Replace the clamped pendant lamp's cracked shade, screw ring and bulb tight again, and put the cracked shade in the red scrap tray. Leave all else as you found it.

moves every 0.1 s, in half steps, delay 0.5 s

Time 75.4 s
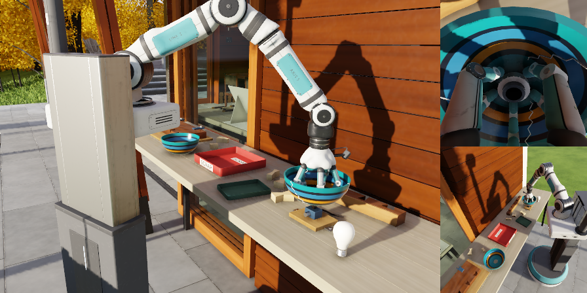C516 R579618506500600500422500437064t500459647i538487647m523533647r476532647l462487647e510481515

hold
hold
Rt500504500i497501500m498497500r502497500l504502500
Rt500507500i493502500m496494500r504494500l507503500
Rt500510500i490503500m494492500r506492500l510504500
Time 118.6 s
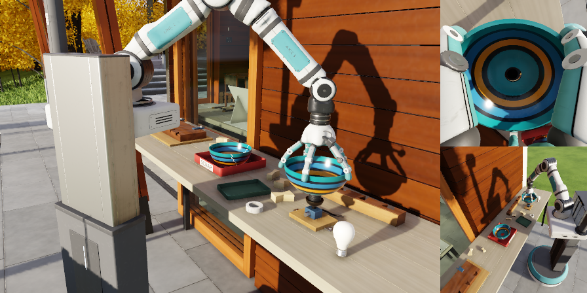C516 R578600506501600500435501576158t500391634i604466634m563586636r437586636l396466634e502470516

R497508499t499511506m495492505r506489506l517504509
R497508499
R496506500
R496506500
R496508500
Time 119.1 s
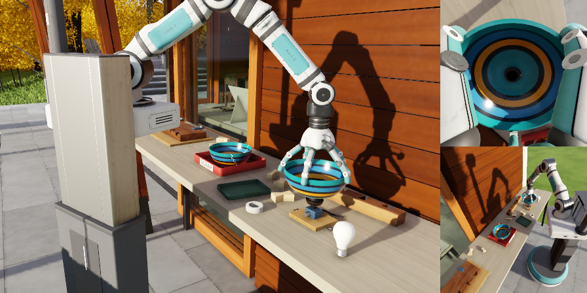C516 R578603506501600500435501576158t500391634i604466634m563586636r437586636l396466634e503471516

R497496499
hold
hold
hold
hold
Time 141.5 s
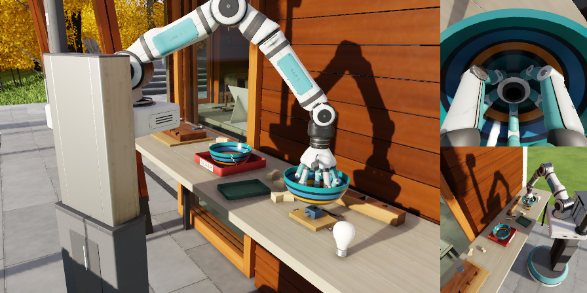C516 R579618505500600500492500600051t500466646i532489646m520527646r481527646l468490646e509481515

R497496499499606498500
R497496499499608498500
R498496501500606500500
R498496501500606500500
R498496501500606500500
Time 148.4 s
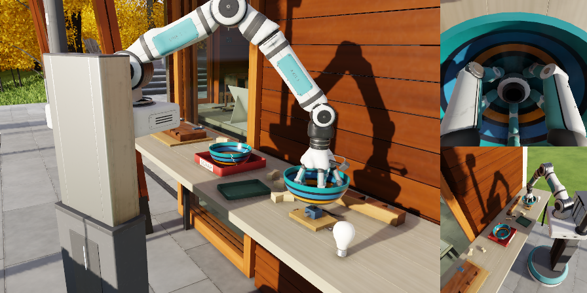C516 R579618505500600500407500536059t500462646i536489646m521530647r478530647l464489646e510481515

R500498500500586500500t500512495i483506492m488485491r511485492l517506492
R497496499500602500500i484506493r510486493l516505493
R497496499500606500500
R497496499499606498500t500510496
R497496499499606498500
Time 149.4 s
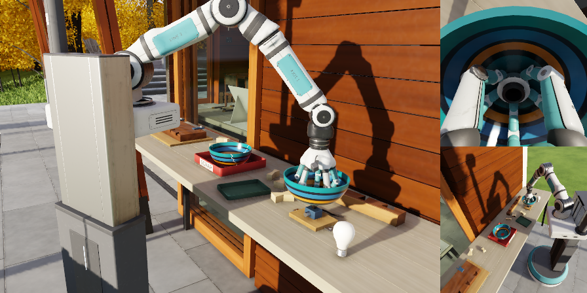C516 R579619505500600499493501600051t500466646i532489646m520527646r481527646l468490646e510481515

R497496499500606500500
R497496499500606500500t500511496i485507494m489486493l516504494
R497496499500608500500
R497496499499608498500
R497496499499606498500
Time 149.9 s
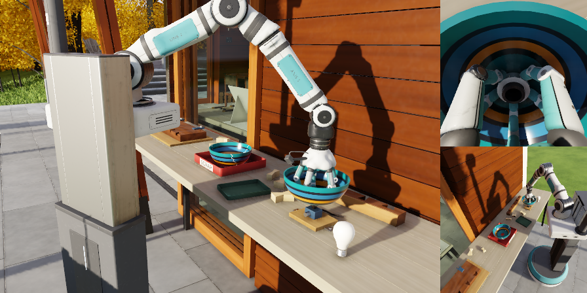C516 R579619505499600499579501562051t500466646i532489646m520527646r481527646l468490646e510482515

R497496499500606500500
R497496499502606499500
R498496501500606500500
R498496501500606500500
R498496501500606500500
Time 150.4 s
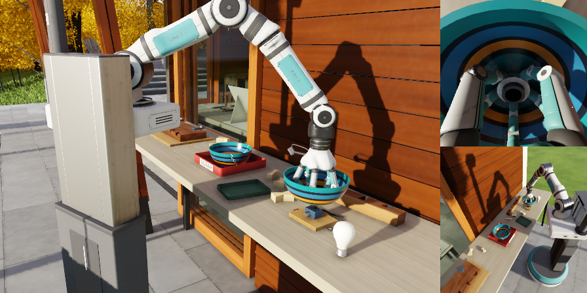C516 R579619505499600500595500468051t500466646i532489646m520527646r480526646l468489646e510482515

R498496501499606498500
R498496501499606498500
R498496501500606500500
R498496501500606500500
R498496501500606500500
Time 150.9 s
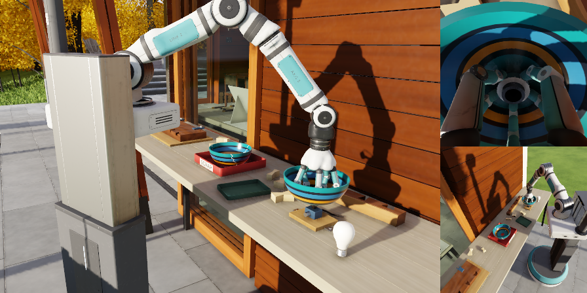C516 R579619505499600501527501404051t500466646i532489646m519527646r480526646l467489646e510482515

R498496501500606500500
R498496501500606500500
R498496501499606498500
R498496501499580498500
R498496501500536500500
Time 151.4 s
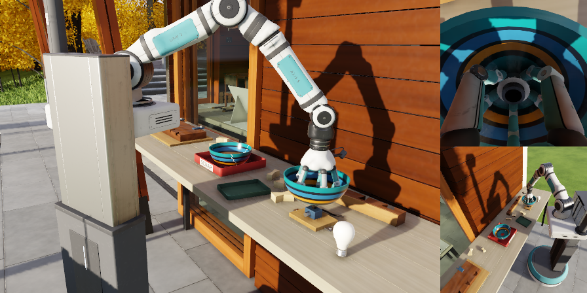C516 R579619505500600500435500424051t500466646i532490646m519528646r480527646l467489646e510482515

R498496501500508500500
hold
Rm491486494r509486494
Rt500505498i493503497m495493497r504493497l508502497
Rt500499500i499500500m499500500r501500500l500500501
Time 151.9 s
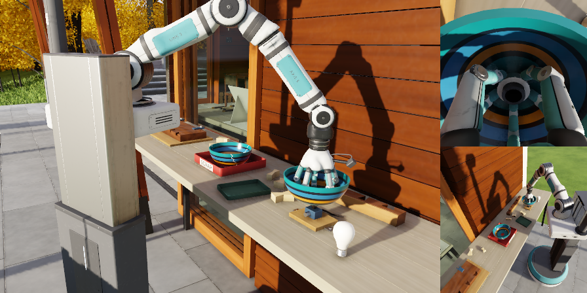C516 R579619505500600500401500489051t500466646i532490646m520528646r480527646l468489646e510482515

Ri501500500m500501500r500501500l499500500
hold
R497498499500498500500t500499500m500500499r500500499l499500500
R497498499500494500500t500498500i501499500m501500500r499501500l499499500
R497498499500468500500t500496500i503498500m502502500r498502500l497499500
R498498501500428500500t500498500i503499500m502502500r498502500
R497498499500402500500
R497498499500394500500t500499500m501501500r499502500
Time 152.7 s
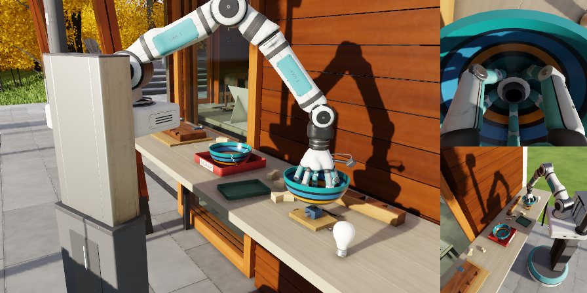C516 R579619505500600500401500489055t500465646i534489646m521530647r479529647l466489646e510482515

R497498499500392500500i501500500m501501500r499502500l499499500
R497498499500392500500
R497498499500392500500t500499500i501499500
R497498499500394500500l499500500
R498498501500394500500
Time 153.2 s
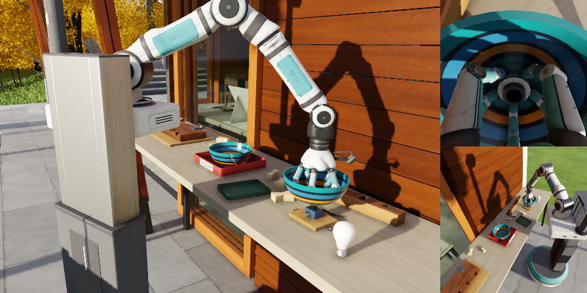C516 R579619505500600500421500438061t500461646i537488646m523532647r477531646l463488646e510482515

R498498501500392500500
R497498499500392500500
R497498499500394500500
R497498499500394500500
R498498501500394500500
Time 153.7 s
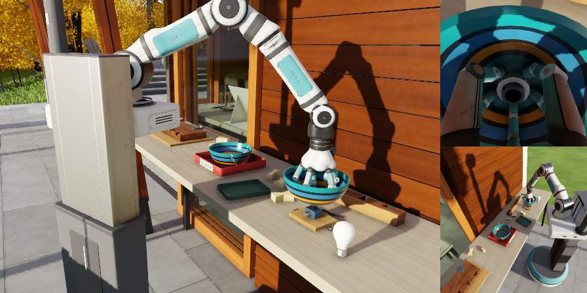C516 R579619505500600500509500400064t500460646i538487646m523533647r476532646l462488646e510482515

R497498502500420500500
R496496500500462500500
R497496499
hold
Rt500499501m500499500
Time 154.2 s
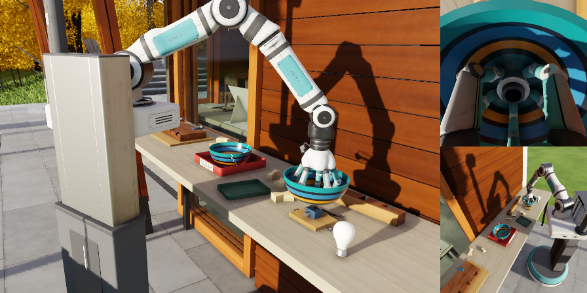C516 R579619505500600500588500453064t500460646i538487646m523533647r476532646l462488646e510482515

Rt500503501i497501500m498496500r502497500l503501500
Rt500506500i494503500m496494500r504494500l507502500
Rt500509500i491503500m494492500r506492500l510503500
Rt500508500i490503500m497496500r506492500l510503500
R497498499500502500500t500501499i499500499m499498499r501499499l501500499
R497500499500506500500t500506497i493502496m494492496r505493496l508503496
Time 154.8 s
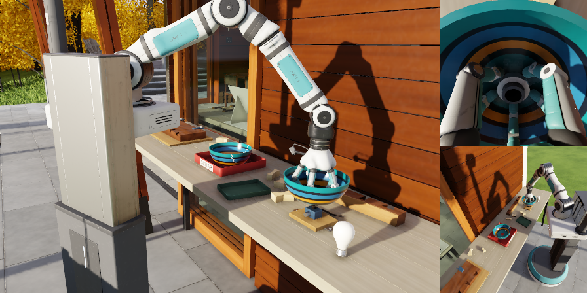C516 R579619505500600500597500478064t500459647i538487646m523532647r476532646l462488646e510482515

R498500501500532500500t500511495i486505493m489486493r509487493l515505493
R498498501500570500500t500514494i482506492m487484491r511484492l518506492
R498498501500596500500
R497498499500604500500
R497496499500604500500i483505493r512485492
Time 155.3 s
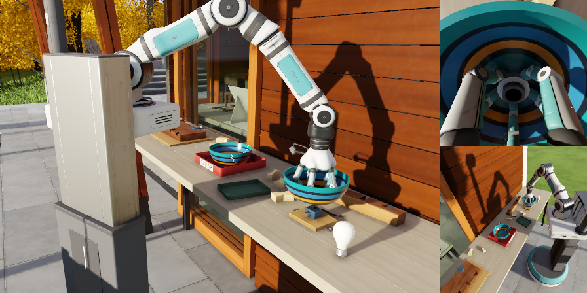C516 R579619505500600500597500476054t500464647i533489647m521528647r480528647l467489647e510482515

R497496499500604500500
R498498501499604498500
R498496501499604498500
R498496501502604499500
R497498499502604499500
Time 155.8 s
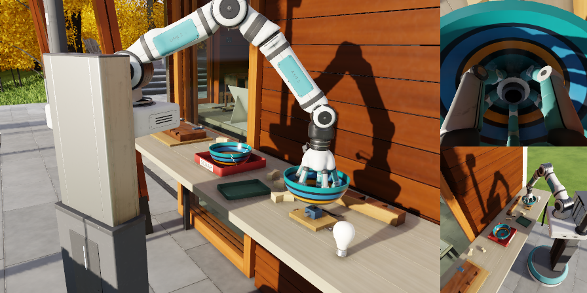C516 R579619505499600500557501418051t500466646i532490646m520527646r480527646l468490646e510482515

R498496501500584500500
R498496501500554500500i485510493m484488492r508482492l520500492
R497498499500500500500t500512496i487514494m480491493r504480493l521495493
Ri488516494m478492493r502478493l522491493
Ri488516493m479492492r502478492l522492492
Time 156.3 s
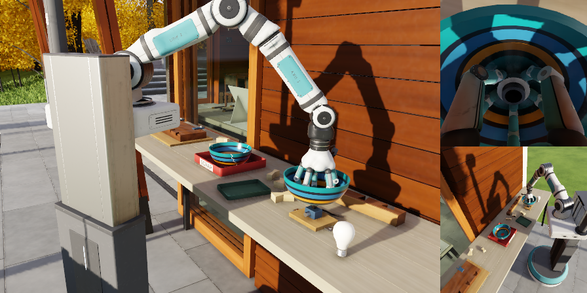C516 R579619505500600501465501406051t500466646i531489646m521526646r481528646l468491646e510482515

R497498502
Ri489516493m480492492l523493492
Ri488514494m482491493r506481493l522494492
R497498502500502500500t500506498i494505498m492495497r503491497l510500497
R497498502499500498500t500499500i500499500m500499500r500499500l500501500
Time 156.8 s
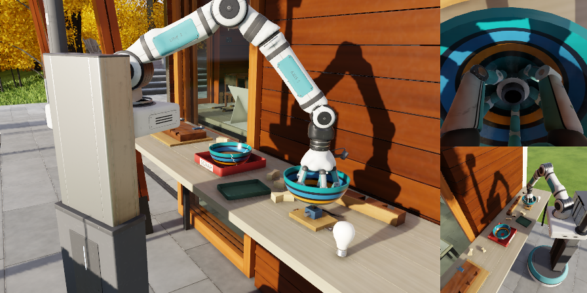C516 R579619505500600501446500416051t500466646i529486646m522524646r483529646l466494646e510482515

R497498502499498498500m500501500r499500500l500499500
Rt500499500i501500500m500501500l500499500
R496498500500498500500t500499500r499500500l500499500
Rt500498500i501500500m500501500r499501500l499499500
R496486500t500495500i506499500m502505500r496504500l495497500
R497468502t500492500i511499500m504511499r494506500l493495500
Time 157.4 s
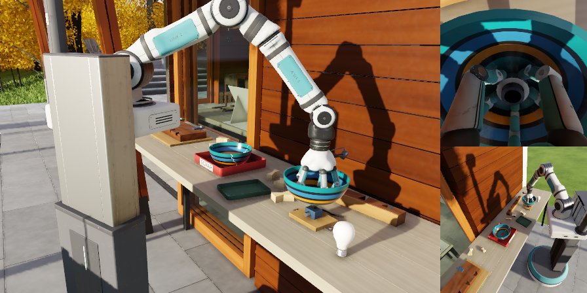C516 R579619505500600500448500414054t500465646i530486646m523525647r482531647l464494647e510482515

R499442498500496500500t500490500i513499500m505513499r492507500l491494500
R499420494500488500500m503509500l494495500
R501416481500464500500i505500500
R501426465500432500500m500501500l499498500
R504444447500412500500
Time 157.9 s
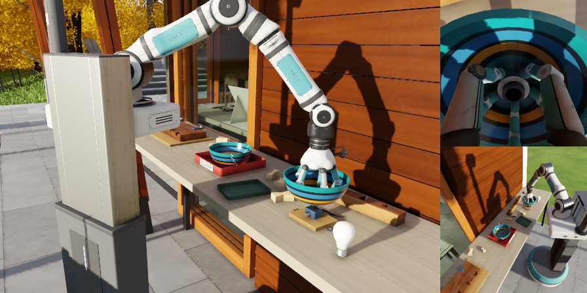C516 R579616505500600500449500414064t500459646i536485646m525530647r478534647l460491647e509480515

R507458436500408500500
R507472429500408500500
R508482426500408500500
R507492424500408500500
R506498423498406501500
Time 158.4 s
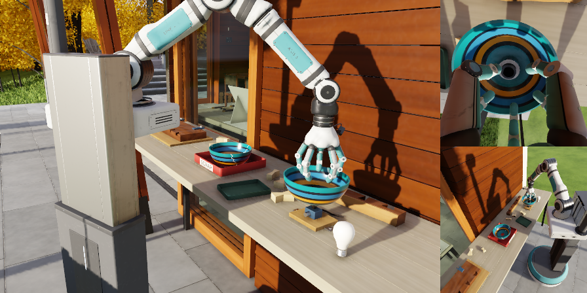C516 R580597498500600500491500400080t500452646i546485646m528539646r472539647l455486647e502470513

R507504424497406499500
R507510424499408498500
R508516426500406500500
R507524429500406500500
R505540441500418500500
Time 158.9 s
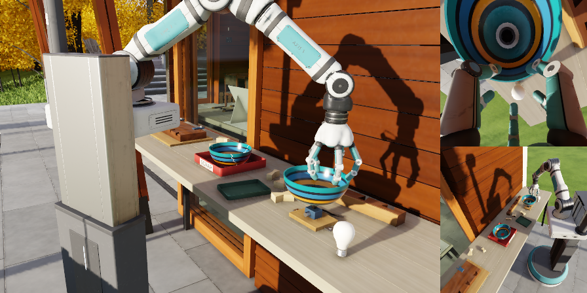C516 R582594478500600501569501428080t500452646i546485646m528539646r472539647l455485647e502474504

R503556457499438498500
R501558474499464498500
R501546490499486498500
R497528499
R497510502
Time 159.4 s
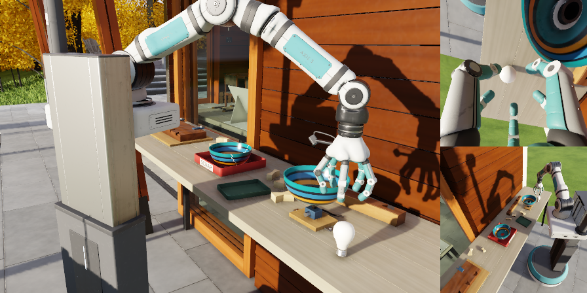C516 R585600459499600501600501503080t500452646i546485646m528539646r472539647l455485647e505484494

hold
hold
R498500501r500499500l501500500
R500514500t500503500i497501500m498497500r502496500l504501500
R499532498t500505500i496502500m497496500r503496500
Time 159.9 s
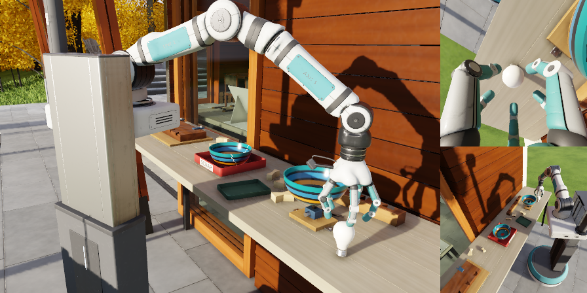C516 R585611456500600501598500520080t500452646i546485646m528539646r472539647l455485647e508491491

R497544499t500501500i499501500m499499500r501498499l502501499
R497546502t500505499i493502499m496494499r504494498l507502498
R498536501t500501500i499500500m500499500r501499500l501500500
R498526501t500502500i498501500m499498500r502498500l502501500
Rt500499501i501500501m501501501r499502501l498499501
R498502501
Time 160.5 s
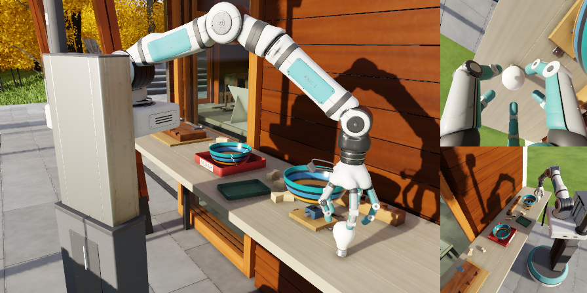C516 R585615455500600500598500519073t500456646i543486646m526536646r474536647l458486647e509496490

R498498501
hold
hold
hold
Rt500504500i496501500m497497500r502497500l503501500
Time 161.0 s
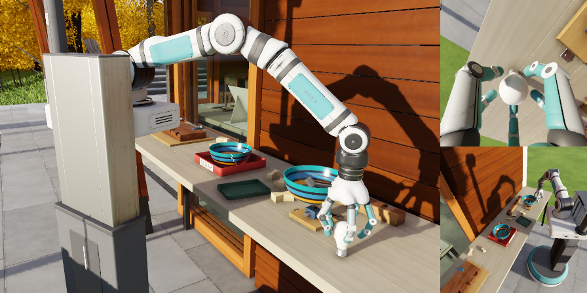C516 R585623456500600500598500519069t500457647i541487647m525534647r476534646l460487646e511500490

Rt500508500i492502500m495494500r504494500l507502500
Rt500510500i490503500m494492500r506492500l510503500
R497498502t500511500i489504500m494491500r507491500l511504500
Rt500506500i494502500r506491500l510504500
Rt500502499i497501499m498498499r501498499l502501499
Rt500506497i492503496m495493496r504493496l507502496
Rt500510495i486505493m491488493r508488493l512504493
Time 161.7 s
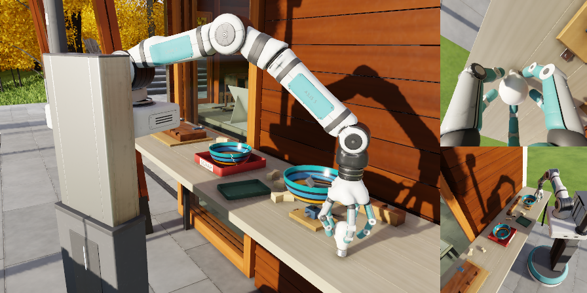C516 R585623456500600500598500519057t500464647i535489647m522530647r478530647l465488647e511500490

Rt500512495i484505493m490486493r510486493l516505493
hold
R498494501l515505494
R498476501
R499452503500496500500
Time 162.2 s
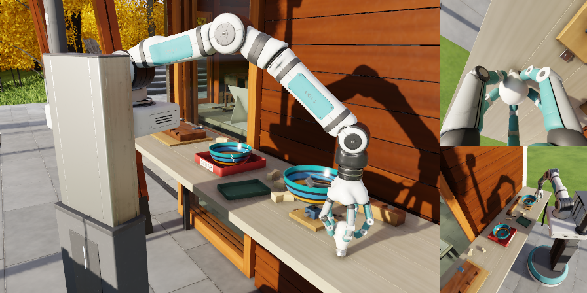C516 R585623456500600500598500519049t500468647i531490647m519527647r480527647l469490646e510500490

R499422505500480500500
R497402511498458501500
R495396524498432501500
R494400538500412500500
R492408551501402502500
R491416561501400502500
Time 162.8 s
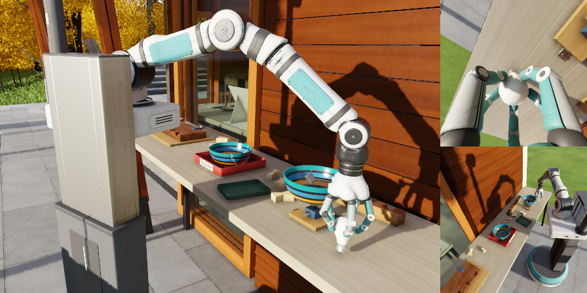C516 R585617456500600501598500522049t500468647i531490647m519527647r481527647l469490646e509493491

R489426569501400502500
R488436576500400500500
R487448581500400500500
R487460586500402500500
R487476590501402502500
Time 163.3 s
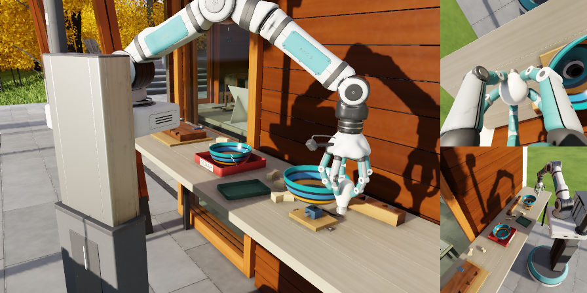C516 R584591465500600500558500581049t500468647i531490647m519527647r481527647l469490646e501475499

R487494590501400502500
R486520584500400500500
R487544574502404499500
R491564552502424499500
R494572529500450500500
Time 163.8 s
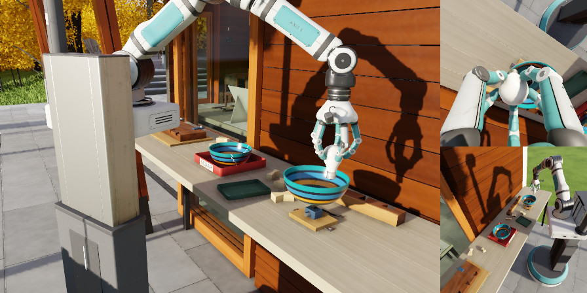C516 R581577486500600499471501596049t500468647i531490647m519527647r481527647l469490646e495463510

R496558509500474500500
R497538502
R497516499
Rm489487493l515504494
hold
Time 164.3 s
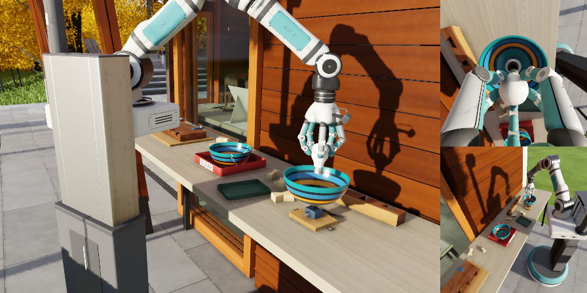C516 R579587505500600500410500545049t500468647i531490647m519527647r481527647l469490646e498465517

R497498499
hold
hold
R497500499
R497504499
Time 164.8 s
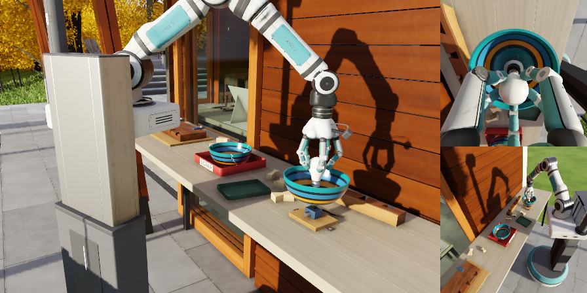C516 R579595506500600500407500538049t500468647i531490647m519527646r481527647l469490646e500468516

R499506498
R499508498
R497508499
R496508500
R496508500
R497508499
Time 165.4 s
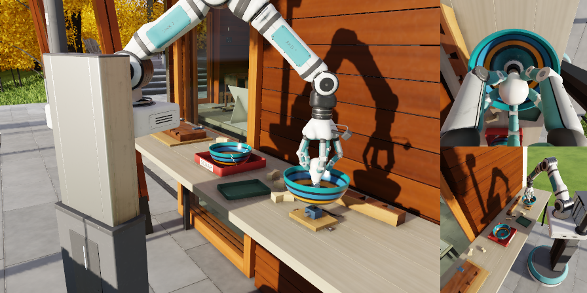C516 R579596505500600500408500538049t500468647i531490647m519527646r480527647l469490646e501468516

R498508501
R498508501
R497498499
hold
R498498501m491487494r511487493l515505494
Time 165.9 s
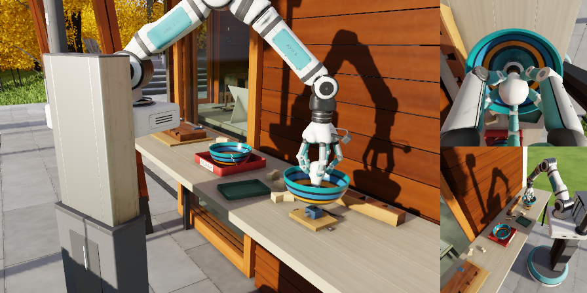C516 R579599505500600500408500538049t500468647i530490647m519527646r480527647l469489646e502470516

hold
hold
hold
R497498499500544500500
R497500499502588499500
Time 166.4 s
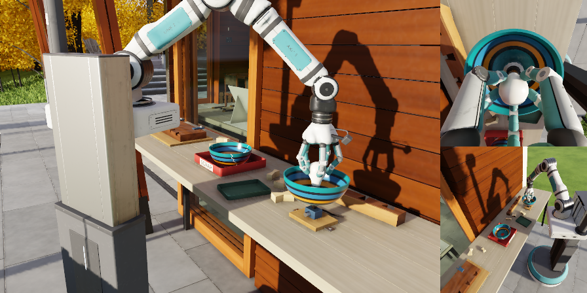C516 R579599505500600500408500538049t500468646i530490646m519527646r481527646l469490646e502470516

R496500500502604499500
R496500500500606500500
R496500500500606500500
R496500500500606500500
R496500500500606500500
R497500502500608500500
R497500502500608500500
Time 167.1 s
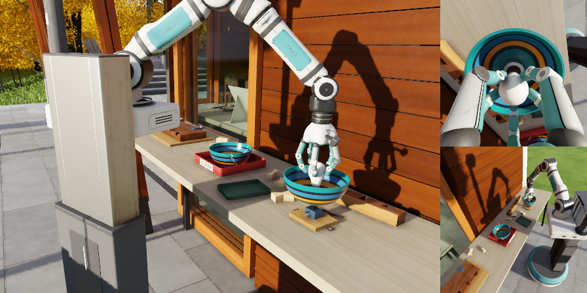C516 R579599505500600500445500584049t500468646i530490646m519526646r481527646l469490646e502470516

R497500502500606500500
R497500502500606500500i485506494m489488494r510486493
R497500502500606500500
R497500502500606500500
R497500502500606500500
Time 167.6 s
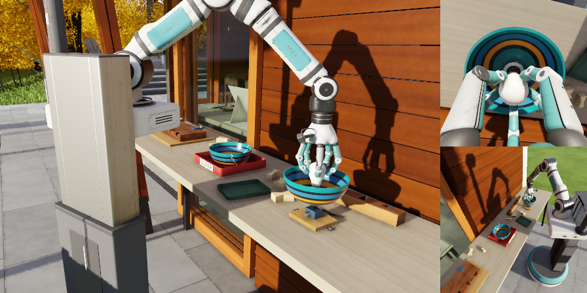C516 R579599505500600500540500592049t500468646i530490646m519526646r481527646l469490646e502470516

R497500502500606500500
R497500502500606500500
R497500502500606500500
R498500501500606500500
R498500501500608500500
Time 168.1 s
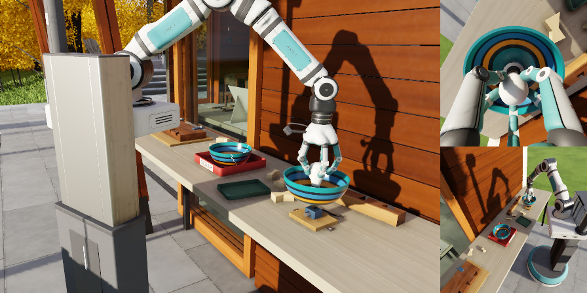C516 R579599505500600500598500518049t500468646i530490646m519527646r480527646l469490646e502470516

R498500501500608500500
R498500501500606500500
R498500501500606500500
R498500501500606500500i485504494m491487494
R498500501500606500500
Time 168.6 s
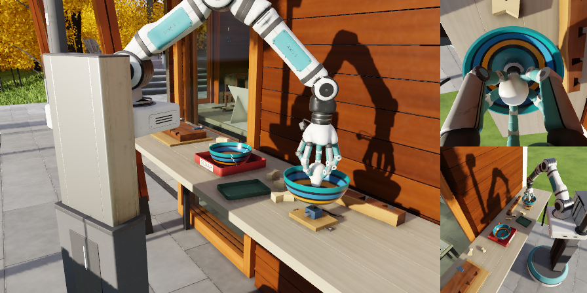C516 R579599506500600500569500428049t500468646i530491646m519527646r480527646l469490646e502470516

R498500501500606500500
R498500501500606500500
R498500501500606500500
R497500499500606500500
R497500499500606500500
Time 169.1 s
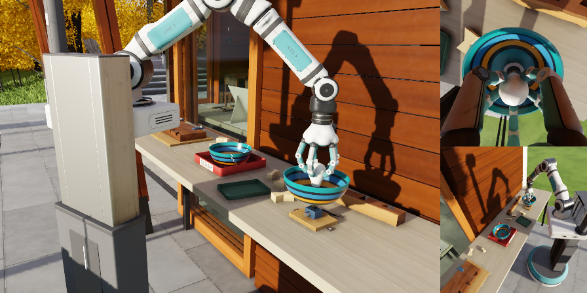C516 R579599506500600500478500402049t500468646i530490646m519527646r480527646l469490646e502470516

R498500501500580500500
R498500501500538500500
hold
hold
R497498502t500508497i490503496m493491496r507490495l510503496
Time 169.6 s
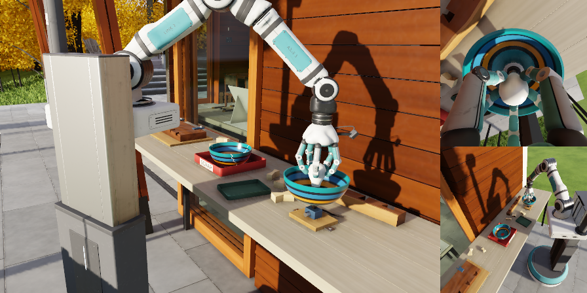C516 R579600505500600500407500464049t500468646i530490646m519527646r481527646l469490646e502470516

Rt500502499i497501499m498497499r502497499l503501499
Rt500499500i500500501m500501500r500501500l499500500
R496498500i501500500r500501500
R496498500500496500500m500501500r499501500l499500500
R496498500500486500500t500499500i500500499m500501500l499500500
R498498501500452500500t500497500i502499500m502503500r498502500l497499500
R498498501502416499500t500494500i505498500m503504500r497503500l495499500
R498498501502398499500i505498500m502503500r498503500l496499500
